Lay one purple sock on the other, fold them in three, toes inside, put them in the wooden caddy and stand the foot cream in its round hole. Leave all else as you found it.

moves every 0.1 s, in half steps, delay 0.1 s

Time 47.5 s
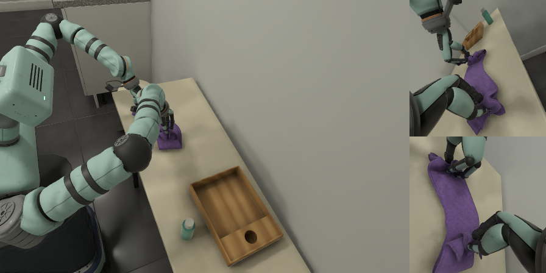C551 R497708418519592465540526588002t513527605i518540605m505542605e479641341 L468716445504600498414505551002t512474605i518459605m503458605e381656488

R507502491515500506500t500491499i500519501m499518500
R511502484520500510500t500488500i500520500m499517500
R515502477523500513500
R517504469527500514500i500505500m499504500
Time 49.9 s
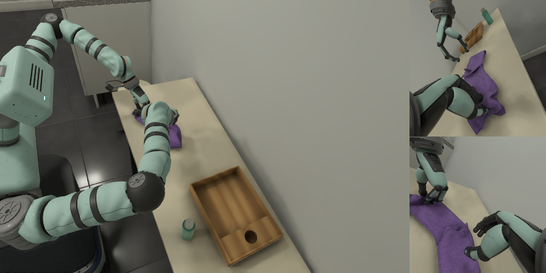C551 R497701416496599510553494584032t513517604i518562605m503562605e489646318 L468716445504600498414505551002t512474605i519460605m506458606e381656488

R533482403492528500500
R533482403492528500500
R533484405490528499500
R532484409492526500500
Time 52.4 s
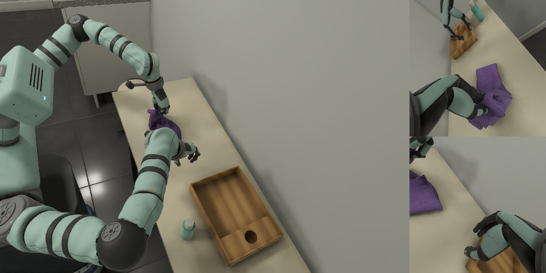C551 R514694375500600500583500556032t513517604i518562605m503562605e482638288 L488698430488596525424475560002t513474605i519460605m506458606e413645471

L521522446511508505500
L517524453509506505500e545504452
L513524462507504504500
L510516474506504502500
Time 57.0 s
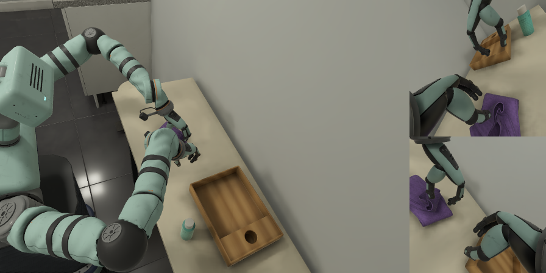C551 R514694375500600500583500556032t513517604i518562605m503562605e482638288 L506703406505599488405509530032t512483604i518439605m503438605e424650465

L453484585505500504500e443492546
L451486592505500504500e435500548
L451486594506500502500
L449486592505500504500
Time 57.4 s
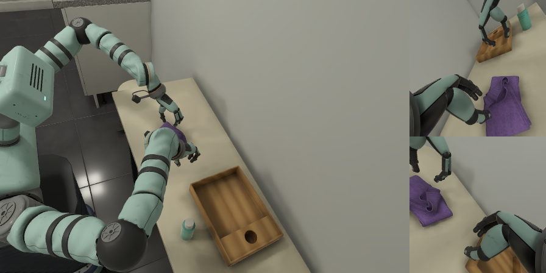C551 R514694375500600500583500556032t513517604i518562605m503562605e482638288 L496699424505600491405507530032t512483604i518439605m503438605e410648475

L449488592505500504500
L451488594505500504500
L451488594507500504500
L451488592507500504500
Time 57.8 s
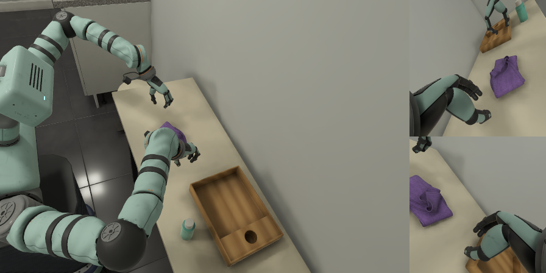C551 R513694375500600500583500556032t513517604i518562605m503562605e482638288 L485697444503600495405505530032t512483604i518439605m503438605e394650483

L452488588505500504500
L456488581505500504500
L466490561e468496503
L478494540e483498501
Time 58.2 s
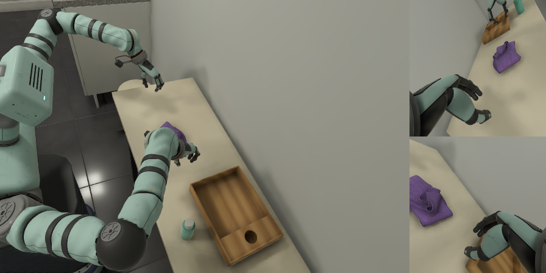C551 R513694375500600500583500556032t513517604i518562605m503562605e482638288 L474695463501600499405502531032t512483604i518439605m503438605e380651486

L488494520502500501500
hold
hold
hold
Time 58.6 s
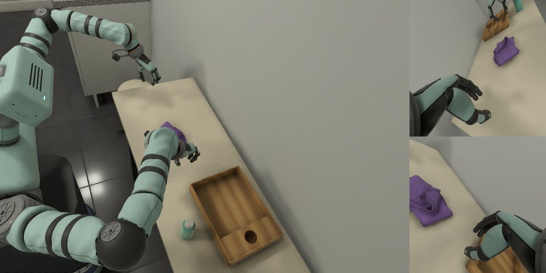C551 R513694375500600500583500556032t513517604i518562605m503562605e483638288 L471694469501600500405501531032t512483604i518439605m503438605e376651487

hold
hold
L499496496
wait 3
R492500514500498500500
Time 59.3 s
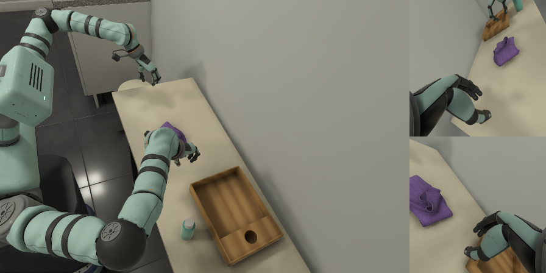C551 R513694375500600500583500556032t513517604i518562605m503562605e483638288 L471694469501600500405501531032t512483604i518439605m503438605e377651487

R484502535500494500500
R475506559501490498500
R468510578502486499500
R465510588502484499500
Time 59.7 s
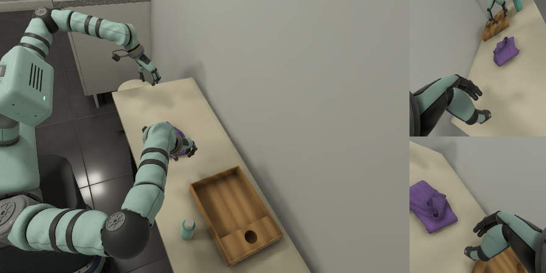C551 R510696383500600499580500559032t513517604i518562605m503562605e484638295 L471694468501600500405501531032t512483604i518439605m503438605e377651487

R462510591502484499500
R462510591502484499500e505504587
R462512589502484499500e501508585
R464514585502484499500
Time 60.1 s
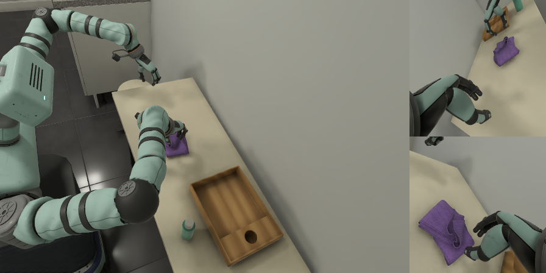C551 R502699403501600500573499569032t513517604i518562605m503562605e486638313 L472694469501600500405501531032t512483604i518439605m503438605e377651487

R468518576502486499500
R477524558
R483528539
R491530516502498501500
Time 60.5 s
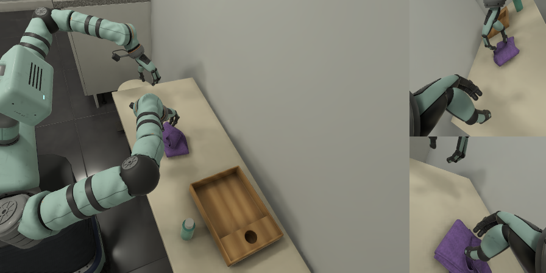C551 R495703419501600501566499575032t513517604i518562605m503562605e485642329 L471694469501600500405501531032t512483604i518439605m503438605e377651487

R498528499
R505518483
R511510470
R513504462
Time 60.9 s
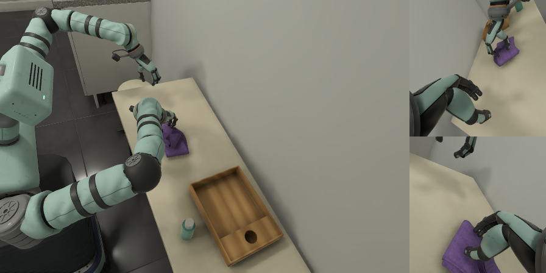C551 R494710421501600501566498575032t513517604i518562605m503562605e486645330 L471694469501600500405501531032t512483604i518439605m503438605e377651487

R513498460
R512496458
R512496458
R512496456
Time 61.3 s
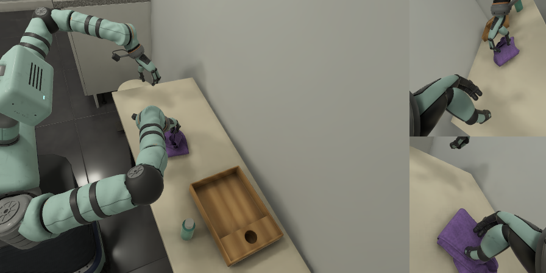C551 R498710413501600502566498575032t513517604i518562605m503562605e488645322 L471694469501600500405501531032t512483604i518439605m503438605e377651487

R512494456
R513494454
R513494454
R512488458
